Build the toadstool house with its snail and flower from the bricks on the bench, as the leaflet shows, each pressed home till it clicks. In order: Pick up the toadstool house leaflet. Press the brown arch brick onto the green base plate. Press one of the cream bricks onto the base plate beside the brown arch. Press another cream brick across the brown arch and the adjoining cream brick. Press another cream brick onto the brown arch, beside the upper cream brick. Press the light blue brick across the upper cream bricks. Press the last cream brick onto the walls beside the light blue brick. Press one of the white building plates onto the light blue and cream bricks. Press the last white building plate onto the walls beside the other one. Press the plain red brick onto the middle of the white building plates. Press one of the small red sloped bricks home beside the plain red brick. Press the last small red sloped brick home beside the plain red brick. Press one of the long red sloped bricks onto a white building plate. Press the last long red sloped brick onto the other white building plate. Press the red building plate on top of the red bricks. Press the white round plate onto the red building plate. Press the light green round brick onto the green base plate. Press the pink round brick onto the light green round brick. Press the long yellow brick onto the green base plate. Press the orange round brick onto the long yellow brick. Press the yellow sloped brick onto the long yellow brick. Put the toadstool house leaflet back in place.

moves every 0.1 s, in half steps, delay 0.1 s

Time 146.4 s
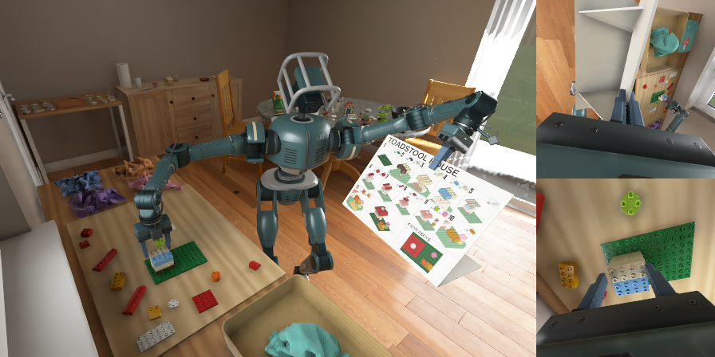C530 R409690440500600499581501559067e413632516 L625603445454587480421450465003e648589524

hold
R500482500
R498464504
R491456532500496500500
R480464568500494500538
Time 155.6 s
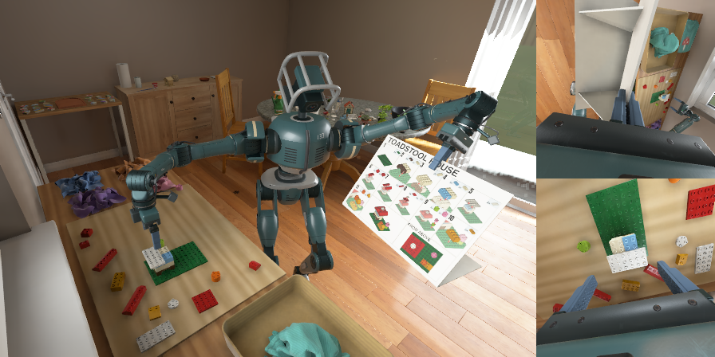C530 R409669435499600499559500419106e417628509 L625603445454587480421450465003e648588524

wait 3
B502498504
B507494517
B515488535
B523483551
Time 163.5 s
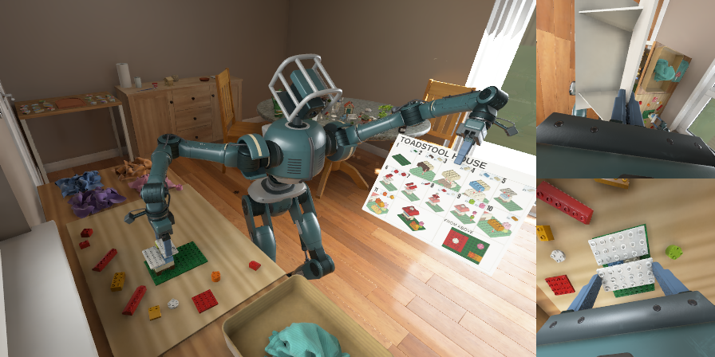C530 R416683440500600500441500581089e406622515 L650603455463587466436450442003e648588537

hold
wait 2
R500510500500496500500
R502518500
R502520500500496500500
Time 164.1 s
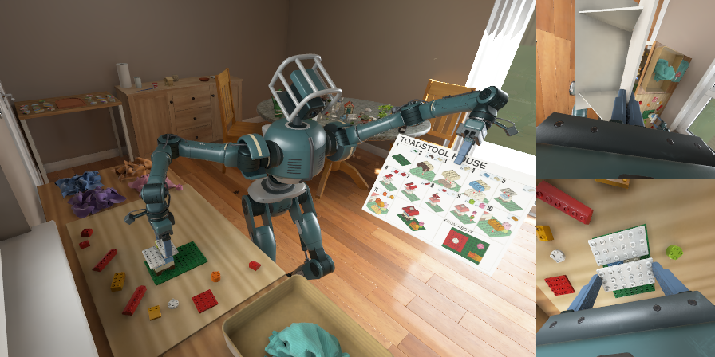C530 R416684440500600500440500580089e406622515 L650603455463587466435450442003e648588537

R502514500
R498508498
R498504498
hold
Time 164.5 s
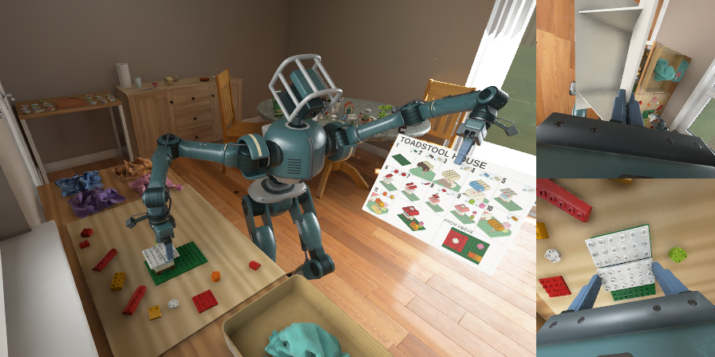C530 R416687439500600500439500579089e406622514 L650603455463587466436450442003e648588537

R500504500
R498504500
R496504500
R498504498
R500506498
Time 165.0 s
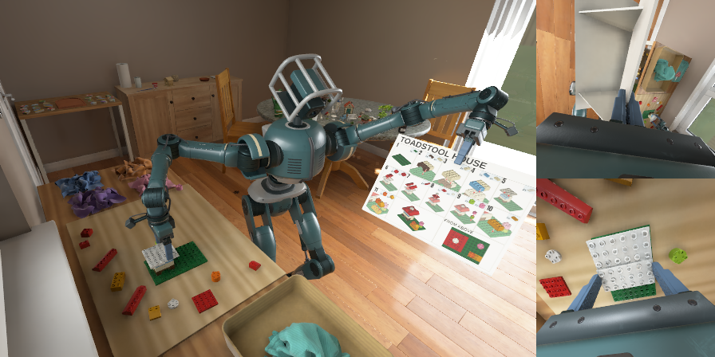C530 R415687439500600500439500579089e406622514 L650603455463587466436450442003e648588537

R500516498
R500526500
R500530500
R500528500500500500500
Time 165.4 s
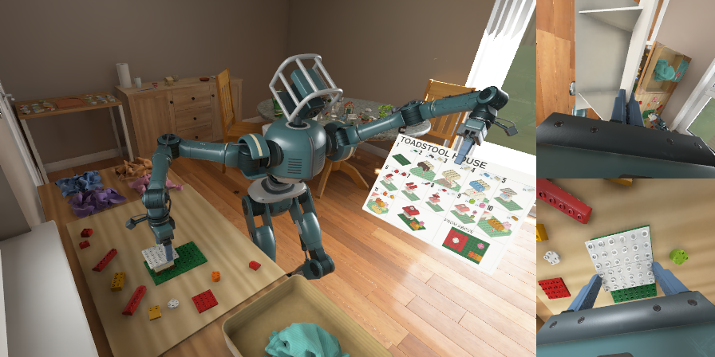C530 R415688439499600499439500579089e406622513 L651603456463587466436450442003e648588537

R500528500
hold
hold
R500514500
R500502500502500498510
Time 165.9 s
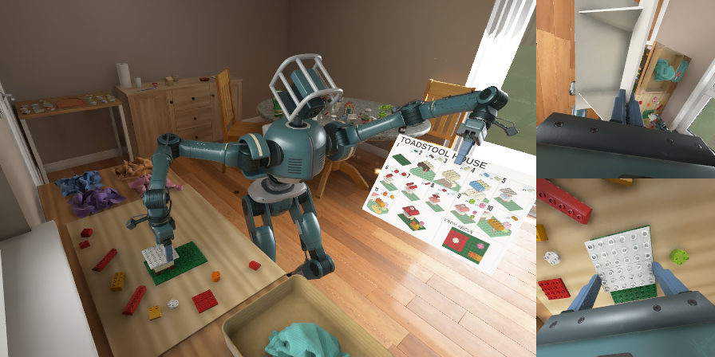C530 R415689439499600499439500579089e406622513 L651603456463587466436450442003e648588537

R500498500
hold
hold
hold
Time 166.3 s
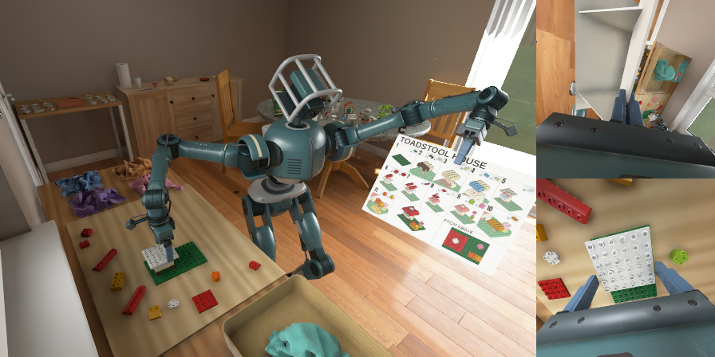C530 R415688439499600500439500579099e406622513 L650603455463587467436450442003e648589537

hold
R494484502500504500500e500504506
R482472506500508500500e500506516
R452476515500522500500
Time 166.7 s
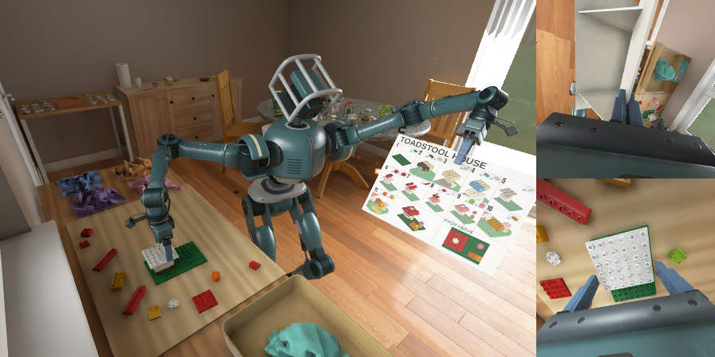C530 R415686439499600500440500580099e406622514 L650603455463587467436450442003e648588537

R419490524500536500460
R395504533500548500460
R385510535500552500460
R391512533500548500460e502504512
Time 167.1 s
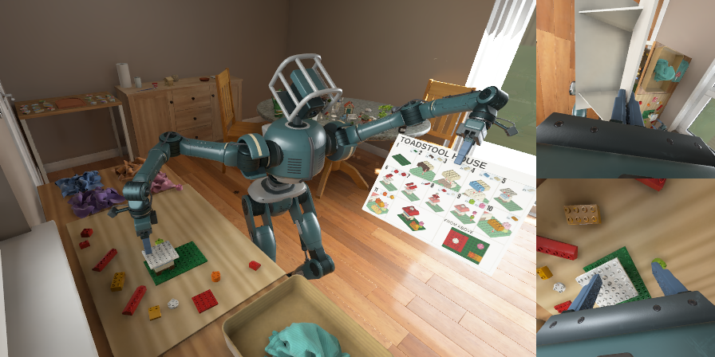C530 R394685446500600500469500595078e407621520 L650603455463587467436450442003e648588537

R409512528500542500463e500510504
R433510520500530500500
R460506513500518500500
R482502506
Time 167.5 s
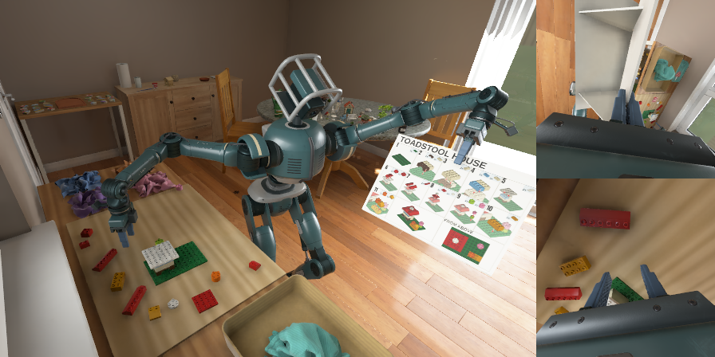C530 R380687450501600500491500600047e407623520 L650603455463587467435450442003e648588537

R494500500500502502500
hold
hold
R500500500500500500500 B499500500
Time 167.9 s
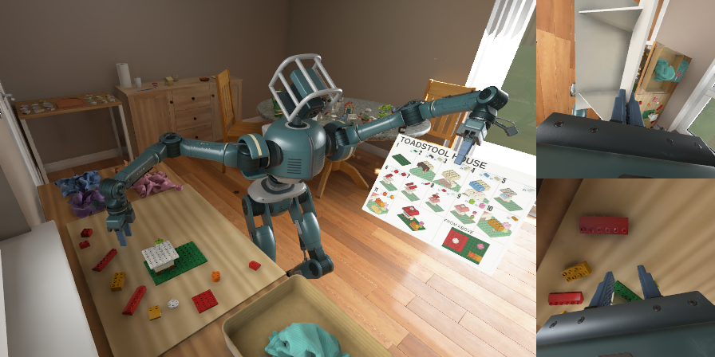C530 R378687450500600500493500600041e407623519 L650603455463587467436450442003e648588537

B492499500
B480496499
B465492499
R498502504 B453489499
